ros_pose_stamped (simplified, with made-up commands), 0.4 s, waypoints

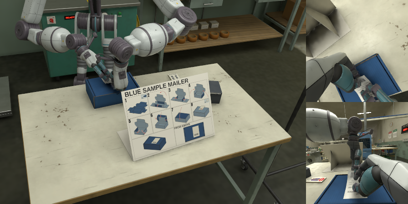R 529 143 111, 16 68 -72, 93 12 33, 11, tips 21 42 153, 30 74 155, 6 74 154. L 588 178 111, -70 -27 -67, -56 -38 74, 0, tips 21 -48 153, 30 -63 155, 6 -66 153. Base. Camera 1859 287 1019, -78 6 -62, 1 100 8
right_pose: {position: {x: 0.5287, y: 0.1428, z: 0.1110}, orientation: {x: -0.565, y: -0.734, z: -0.345, w: 0.153}}
right_gripper: {position: 0.0112}
right_thumb: {thumb_x: 0.0213, thumb_y: 0.0422, thumb_z: 0.1531}
right_index: {index_x: 0.0298, index_y: 0.0739, index_z: 0.1547}
right_middle: {middle_x: 0.0057, middle_y: 0.0737, middle_z: 0.1543}
left_pose: {position: {x: 0.5876, y: 0.1781, z: 0.1112}, orientation: {x: 0.790, y: -0.457, z: -0.255, w: 0.320}}
left_gripper: {position: 0.0000}
left_thumb: {thumb_x: 0.0211, thumb_y: -0.0477, thumb_z: 0.1528}
left_index: {index_x: 0.0299, index_y: -0.0631, index_z: 0.1546}
left_middle: {middle_x: 0.0056, middle_y: -0.0663, middle_z: 0.1533}
base: {forward: 0.0000, left: 0.0000, turn_left: 0.000}

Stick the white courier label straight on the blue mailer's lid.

right_pose: {position: {x: 0.5287, y: 0.1428, z: 0.0970}, orientation: {x: -0.566, y: -0.734, z: -0.343, w: 0.154}}
right_gripper: {position: 0.0111}
right_thumb: {thumb_x: 0.0215, thumb_y: 0.0423, thumb_z: 0.1531}
right_index: {index_x: 0.0297, index_y: 0.0735, index_z: 0.1549}
right_middle: {middle_x: 0.0057, middle_y: 0.0744, middle_z: 0.1546}
left_pose: {position: {x: 0.5876, y: 0.1781, z: 0.1092}, orientation: {x: 0.790, y: -0.457, z: -0.255, w: 0.320}}
left_thumb: {thumb_x: 0.0223, thumb_y: -0.0556, thumb_z: 0.1505}
left_index: {index_x: 0.0297, index_y: -0.0585, index_z: 0.1522}
left_middle: {middle_x: 0.0060, middle_y: -0.0642, middle_z: 0.1529}
base: {forward: -0.0007, left: -0.0002, turn_left: 0.000}
